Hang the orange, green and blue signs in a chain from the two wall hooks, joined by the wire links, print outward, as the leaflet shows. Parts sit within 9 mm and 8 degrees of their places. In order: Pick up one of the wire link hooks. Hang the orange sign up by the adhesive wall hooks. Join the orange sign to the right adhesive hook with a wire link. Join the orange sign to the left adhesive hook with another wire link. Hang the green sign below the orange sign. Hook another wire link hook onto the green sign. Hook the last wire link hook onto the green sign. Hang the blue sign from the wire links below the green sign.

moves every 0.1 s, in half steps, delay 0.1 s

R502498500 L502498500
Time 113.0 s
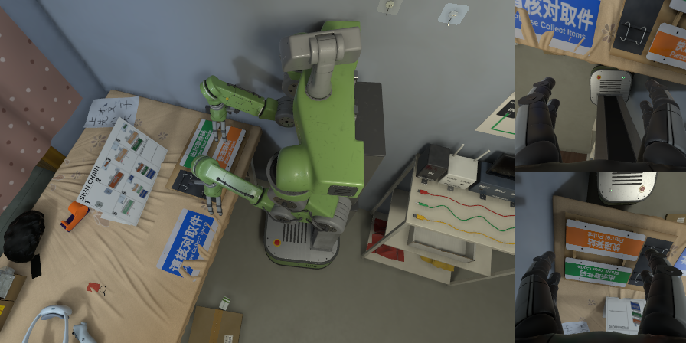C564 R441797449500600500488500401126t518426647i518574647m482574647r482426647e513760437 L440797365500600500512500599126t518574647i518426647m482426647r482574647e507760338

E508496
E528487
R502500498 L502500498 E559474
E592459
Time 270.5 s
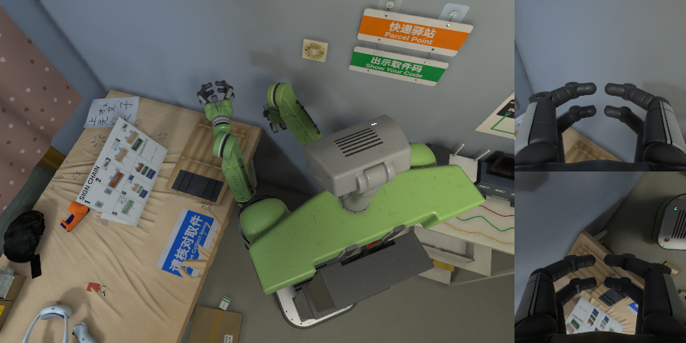C564 R489773436489596524539526412010t518487630i518513631m482513630r482487630e545752376 L438716433474500596596501526010t518513630i518487630m482487630r482514631e479773327

B531497587
B530497586
B530497585
B529497583
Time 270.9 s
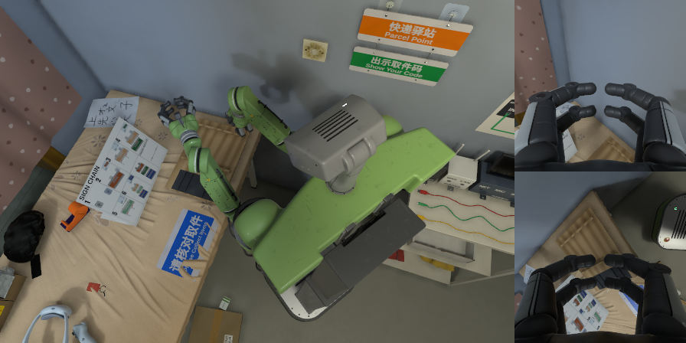C564 R453773430484596521560526424010t518487630i518513631m482513630r482487630e523752386 L405716415450500587587501550010t518513630i518487630m482487630r482514631e471773322

B528497580
B527497577
B526497574
B525497570
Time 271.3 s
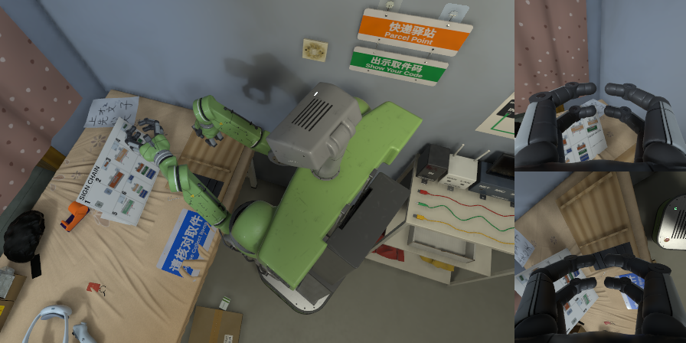C564 R424773417479596516576526440010t518487630i518513631m482513630r482487630e501752391 L380716391432500573573501568010t518513630i518487630m482487630r482514631e466773316

B523498565
B521498559
B519498554
B517497549
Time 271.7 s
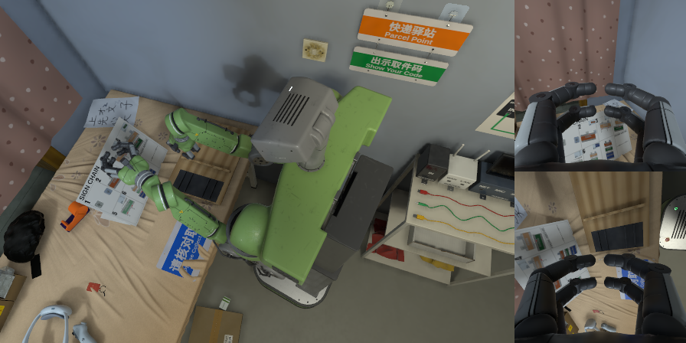C564 R403773402477596512585526455010t518487630i518513631m482513630r482487630e484752390 L364716369420500560560501580010t518513630i518487630m482487630r482514631e462773310

B514498543
B512498536
B510499529
B508499522
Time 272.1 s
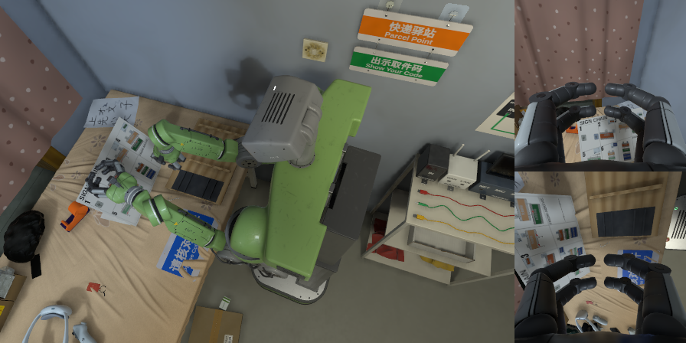C564 R392773391475596510590526464010t518487630i518513631m482513630r482487630e474752388 L357716354414500551551501586010t518513630i518487630m482487630r482514631e461773306

B506499515
B503499508
hold
hold
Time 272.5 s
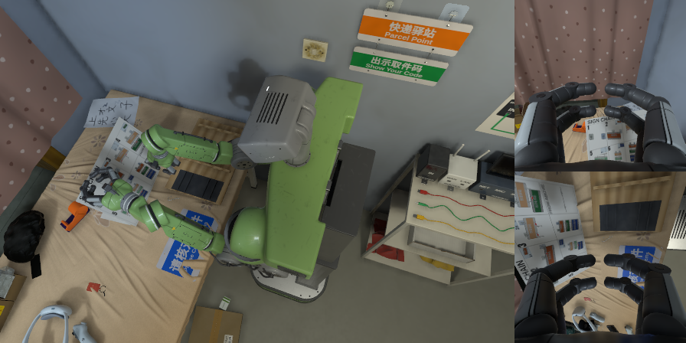C564 R389774388475596509591526467010t518487630i518513631m482513630r482487630e471752388 L355716350412500548548501588010t518513630i518487630m482487630r482514631e460773305

hold
hold
hold
hold
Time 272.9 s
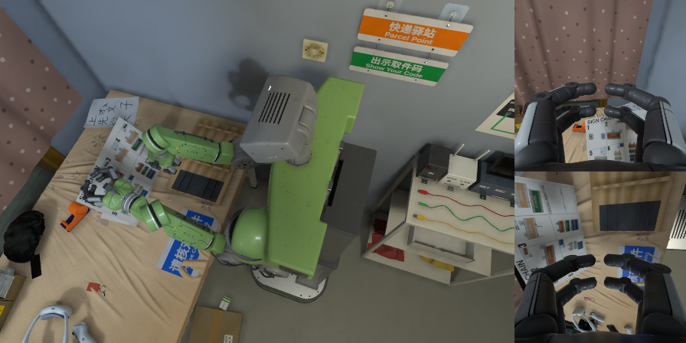C564 R389773388475596509591526467010t518487630i518513631m482513630r482487630e471752388 L355716350412500548548501588010t518513630i518487630m482487630r482514631e460773305

R503502501 L503502501
R504510501e498514501 L504510501e498512501
R504526501e498528501 L504524501e498528501
R502540499e498540501 L504540501e500540500
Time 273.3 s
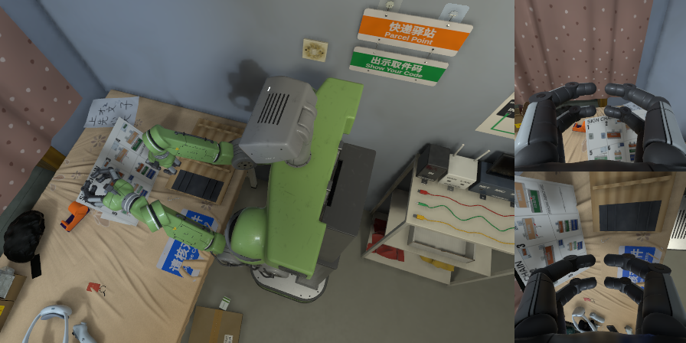C564 R389776388475596509591526467010t518487630i518513631m482513630r482487630e471755388 L355719350412500548548501588010t518513630i518487630m482487630r482514631e461776305

R500550500e500548500 L502548499e504546499
R502552499e500552500 L502552499e504550499
R504550501e500550500 L503550501e500548500
R504542501e498546501 L503544501e498546501
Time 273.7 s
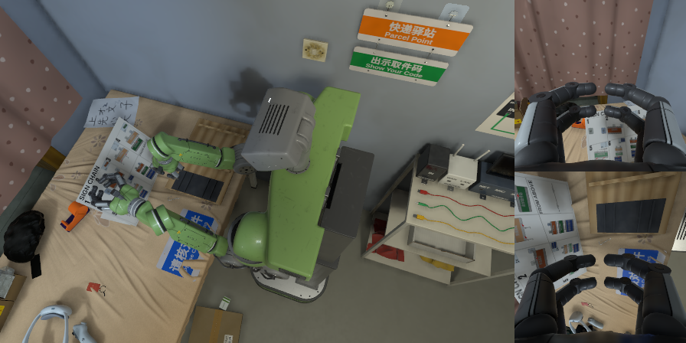C564 R389787388475596509591526467010t518487630i518513631m482513630r482487630e471766388 L355730350412500548548501588010t518513630i518487630m482487630r482514631e461786305

R503542501e498544501 L504542501e498544501
R502544499e498544501 L504544499e498546501
R502544499e498546501 L503544501e498546501
R502544499e498546501 L503544501e498544501
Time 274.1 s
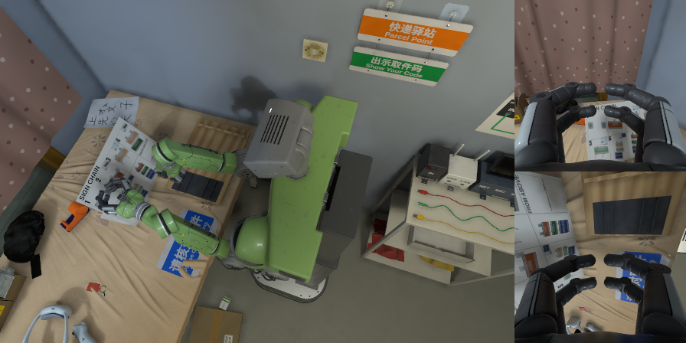C564 R389797388475596509591526467010t518487630i518513631m482513630r482487630e471775388 L355740350412500548548501588010t518513630i518487630m482487630r482514631e461795305

R503540501e498542501 L503540501e498542501
R503538501e498540501 L502538499e496540501
R503530501e496536501 L502530499e492538503
R502518499e496524499 L504518501e492526503
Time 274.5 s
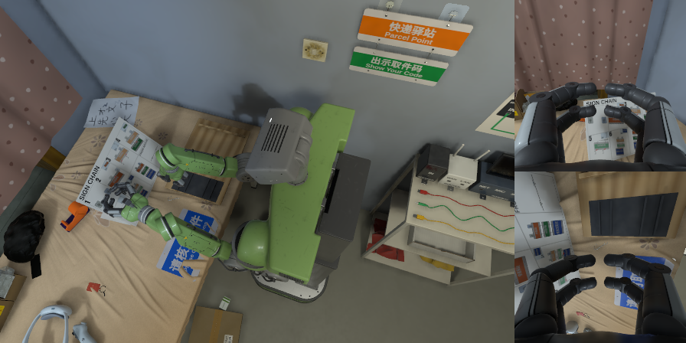C564 R389805388475596509591526467010t518487630i518513631m482513630r482487630e471784388 L355748350412500548548501588010t518513630i518487630m482487630r482514631e461804305

hold
hold
hold
L502500499
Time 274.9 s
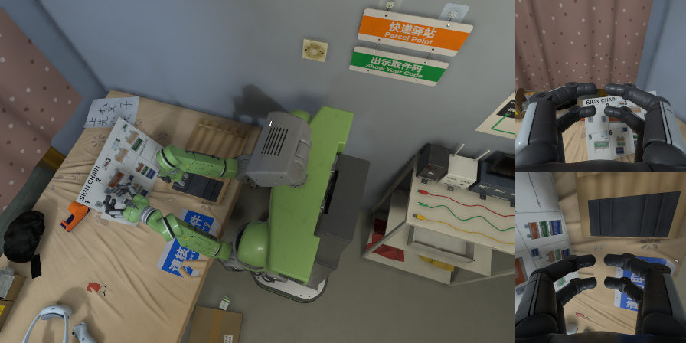C564 R389806388475596509591527467010t518487630i518513631m482513630r482487630e471785388 L356749350412500548548501588010t518513630i518487630m482487630r482514631e460805305

R503500501
R500502500502494499500t500495500i500505500m500505500r500495500 L502502499497502503500
R496508499504484499500t500491500i500510500m500510500r500491500 L503504497491506512500
R491514499505470496500 L505510492484512521500
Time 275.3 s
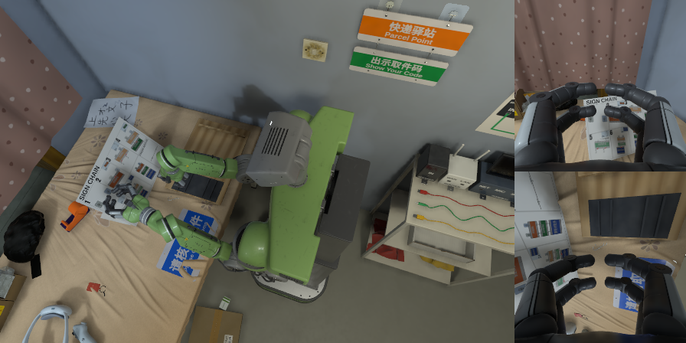C564 R388807388475596509592526472018t518482631i518517631m482517630r482483630e470785388 L355749350413499550550505587010t518513630i518487630m482487630r482514631e461806305

R487518498509456495500t500495500 L505518485476518528500
R484522497511446494500 L506520481472520535500
R482524496510442492500 L506520481469522539500
R480526499510440492500 L506520481466524542500
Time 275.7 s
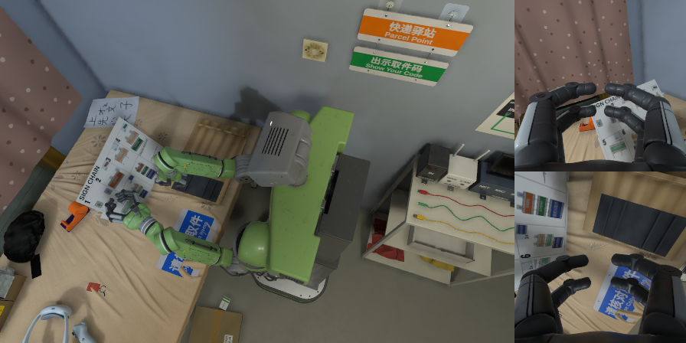C564 R385811387478597507597522509029t518477631i518523631m482523630r482478630e468784388 L357753346422490562556533576010t518513630i518487630m482487630r482514631e462811301

R480526499511438494500 L506520481466526542500
R482526496511438494500 L506522481466526542500
R482524496511440494500 L506522481466524542500
R482526496511438494500 L504520482466524540500
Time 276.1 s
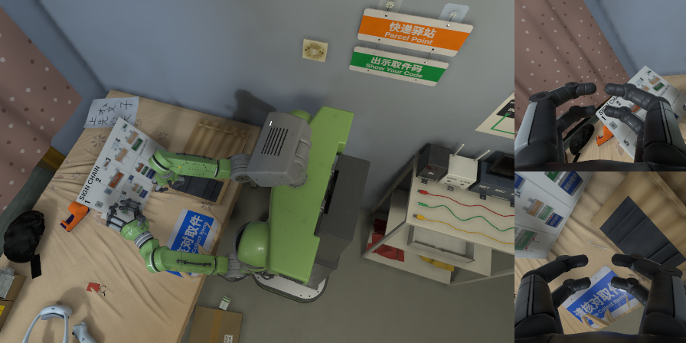C564 R380817387481598505584514552029t518477631i518523631m482523630r482478630e464783388 L358758343438486577552566554010t518513630i518487630m482487630r482514631e457814297

R482524496509438497500 L505518483468522535500
R482526498509438497500 L504512488476518528500
R482526498509438495500 L504508494484514521500
R480524499509438495500 L503504497490508512500
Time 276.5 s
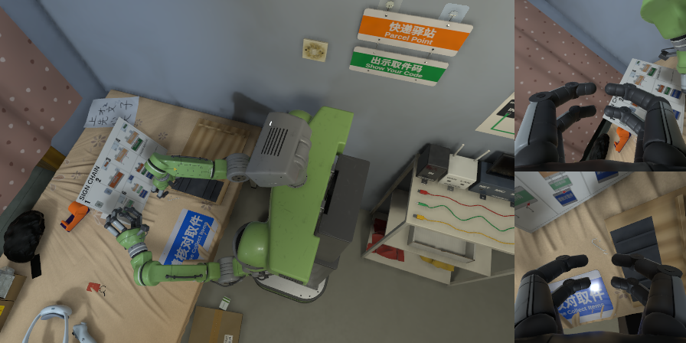C564 R375824386484599504548505588029t518477631i518523631m482523630r482478630e461781388 L359761340452489587541585533010t518513630i518487630m482487630r482514631e451813294

R480524499507440495500 L504502499494504506500
R482526498507438495500
R482524496507438495500 L503498501500500500500
R482524496506440498500
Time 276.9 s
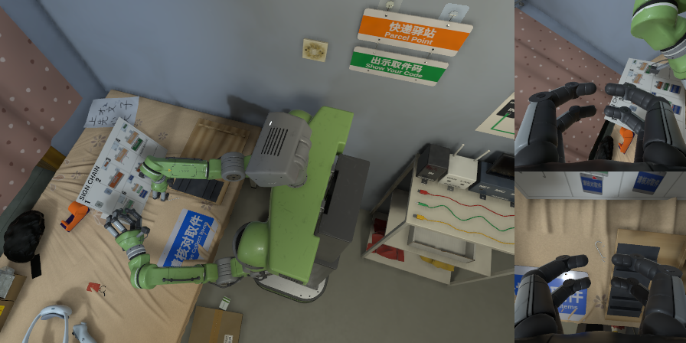C564 R371829385487599502510499599029t518477631i518523631m482523630r482478630e456779388 L359761340453490588540586531010t518513630i518487630m482487630r482514631e450813294

R484522497506446498500
R487518500506456498500
R491510499504468499500
R496506499502480499500
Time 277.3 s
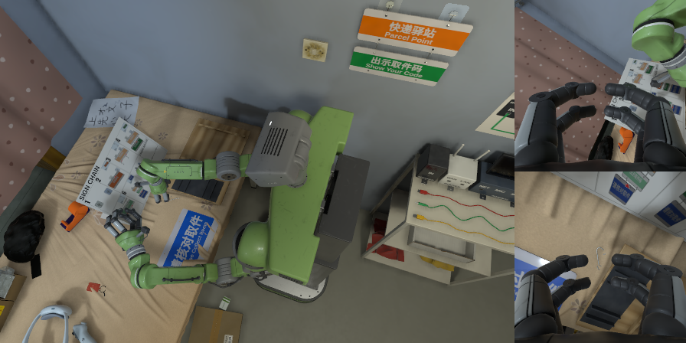C564 R368833384488599502477495597029t518477631i518523631m482523630r482478630e452777388 L359761340453490588540586532010t518513630i518487630m482487630r482514631e450813294

hold
R503500501
hold
hold
R498518501499500498500
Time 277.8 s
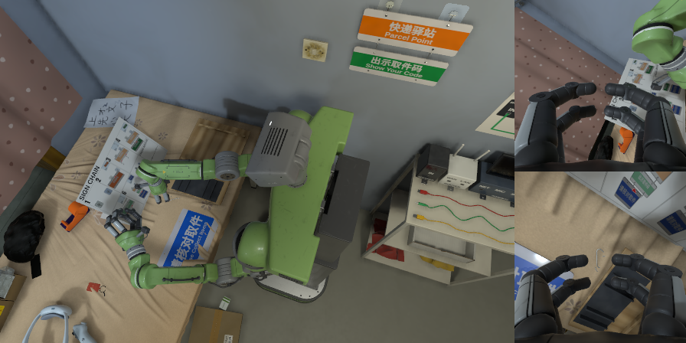C564 R367833384488599502473495596029t518477631i518523631m482523630r482478630e452776388 L359761340453490588540586532010t518513630i518487630m482487630r482514631e450813294

R492538501497500497500
R487556500495500493500
R485560499495500493500e465510504 Le498498501
R487554500e473516501 Le498496501
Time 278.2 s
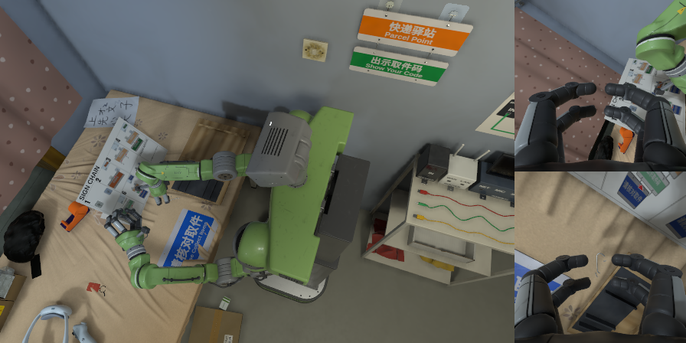C564 R365842384492600500473498596029t518477631i518523631m482523630r482478630e446777388 L359761340453490588540586532010t518513630i518487630m482487630r482514631e450813294

R492542501497502499500e482514502 Le498496501
R496526501
R501522502
R503520501
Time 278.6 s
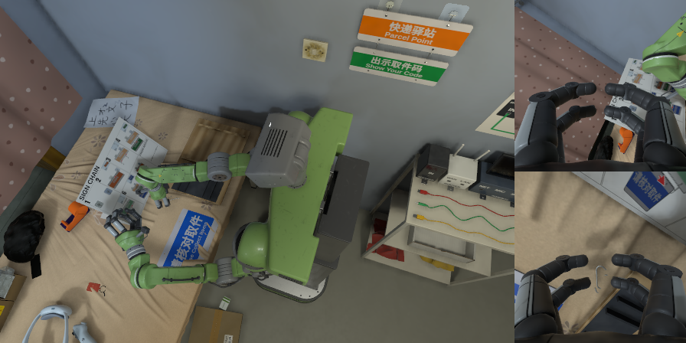C564 R363851384494600498474500597029t518477631i518523631m482523630r482478630e444779388 L359761340453490588540586532010t518513630i518487630m482487630r482514631e450812294

R503520501
R501520502
R501518502
R503510501
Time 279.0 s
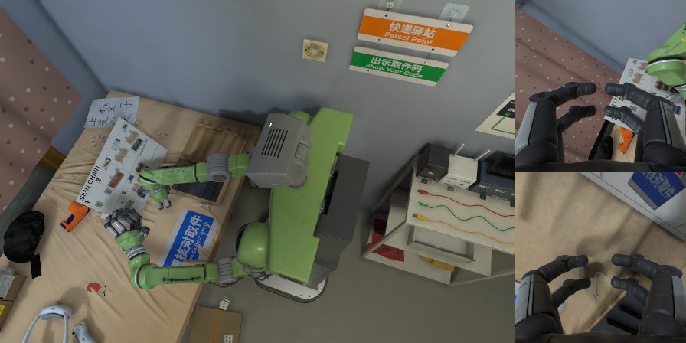C564 R363855384494600498474500597029t518477631i518523631m482523630r482478630e443780388 L359761340453490588540586532010t518513630i518487630m482487630r482514631e450812294

R504502499500500500500
R504498501
hold
hold
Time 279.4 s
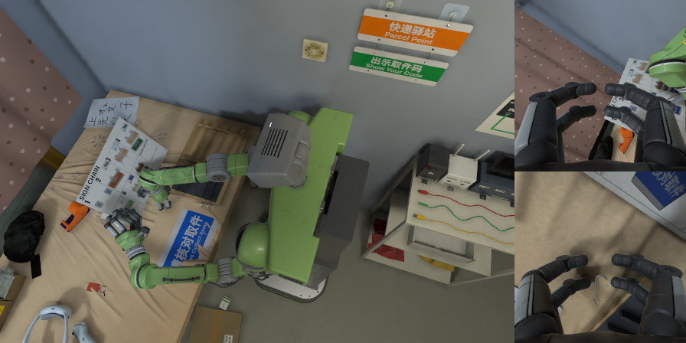C564 R363856384494600498474500597029t518477631i518523631m482523630r482478630e443780388 L359761340453490588540586532010t518513630i518487630m482487630r482514631e450812294

hold
hold
hold
R504500501
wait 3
R503500501t500507500i500495500m500496501r500504501
hold
Ri500495500m500495501r500504501
Ri500495500m500495500r500505500
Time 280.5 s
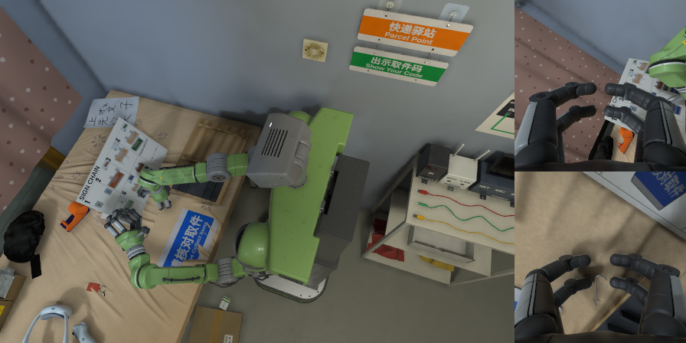C564 R363856384494600498474500597019t518483631i518519631m482520631r482481631e442780388 L359761340453490588540586532010t518513630i518487630m482487630r482514631e450812294

Rt500502500i500495500m500495500r500505500
R504498501i500495500m500495500r500505500
Rt500503500i500495500m500495500r500505500
Rt500503500i500495500m500501500r500499500
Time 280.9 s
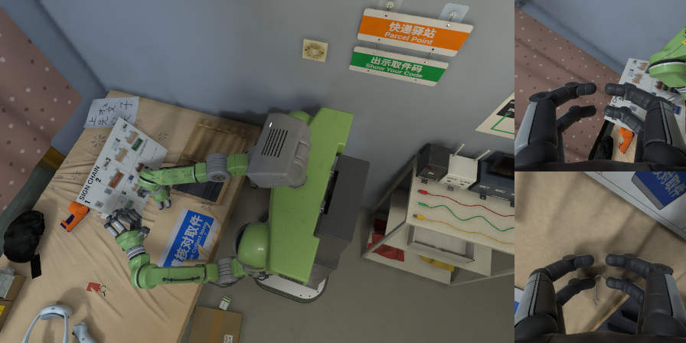C564 R363856384494600499474500597012t518486631i518513631m482515631r482485631e443780388 L359761340453490588540586532010t518513630i518487630m482487630r482514631e450812294

Rt500504500i500495500m500500499r500500499
R503500501t500504500i500495500
Rt500504500i500495500
Rt500504500i500496500
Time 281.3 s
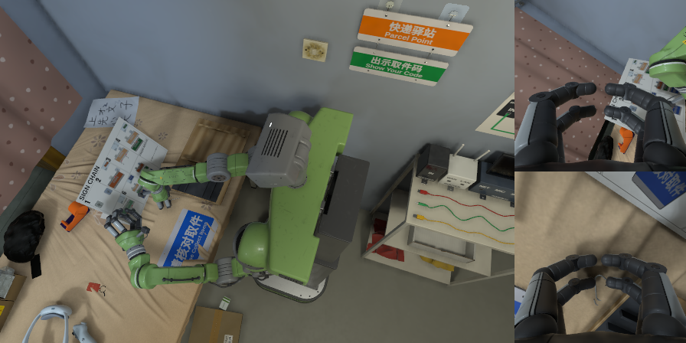C564 R363856384494600498474500597001t518490631i518508631m482515630r482485630e443780388 L359761340453490588540586532010t518513630i518487630m482487630r482514631e450812294

Rt500504500
Rt500504499
Rt500500499i500497498m500498500r500502500
Rt500500498i500495497m500497499r500503499
Rt500501498m500496499r500504499
hold
R504500501t500502499i500496498
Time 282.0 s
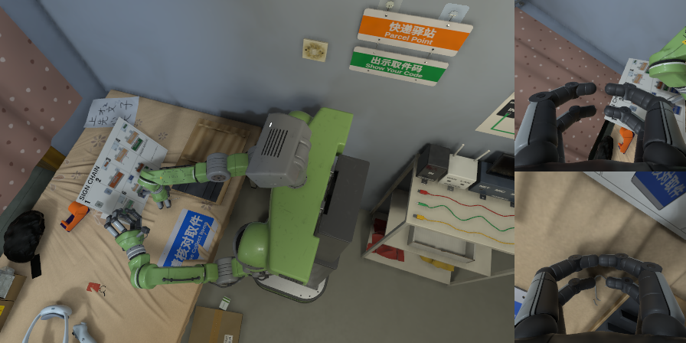C564 R363856384494600498474500597000t518492630i518504631m482515631r482485631e443780388 L359761340453490588540586532010t518513630i518487630m482487630r482514631e450812294

hold
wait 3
R504488501
R504476501
R503468501t500501499i500497498
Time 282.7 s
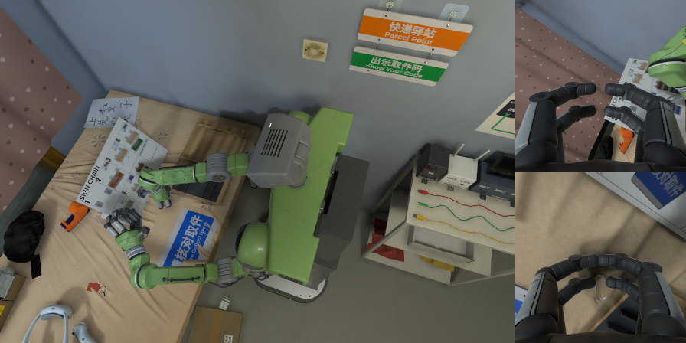C564 R363854384494600498474500597000t518492630i518504631m482515631r482485631e443780388 L359761340453490588540586532010t518513630i518487630m482487630r482514631e450812294

R503466501
R503456503
R503442501
R505438502498508501500
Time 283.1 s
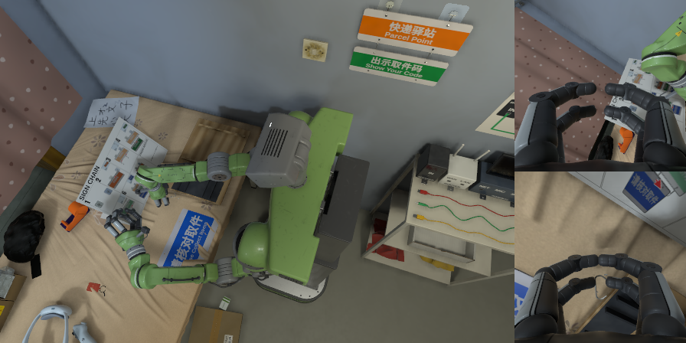C564 R363845384494600498474500597000t518492630i518504630m482515631r482485631e444777388 L359761340453490588540586532010t518513630i518487630m482487630r482514631e450812294

R510442503498516501500
R510454503500522500500
R510466503501524502500
R508474504499524503500
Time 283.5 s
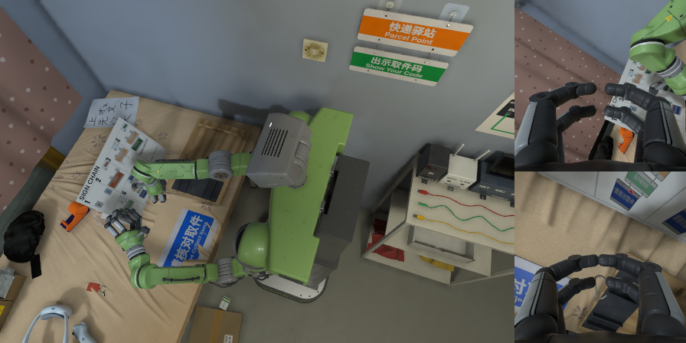C564 R364836384492600499488500599000t518492630i518504630m482515631r482485631e446776388 L359761340453490588540586532010t518513630i518487630m482487630r482514631e450812294

R508478504498524501500i500498498
R510478505498524501500
R510480503499524503500
R510478503499524503500
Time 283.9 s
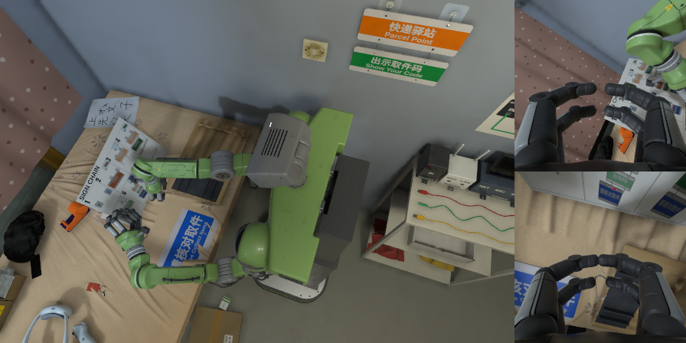C564 R365831385490600499506501600000t518492630i518505630m482515631r482485631e448777389 L359761340453490588540586532010t518513630i518487630m482487630r482514631e450812294

R510478503499524503500
R508478504499524503500
R510480505500524500500
R508478504498524501500
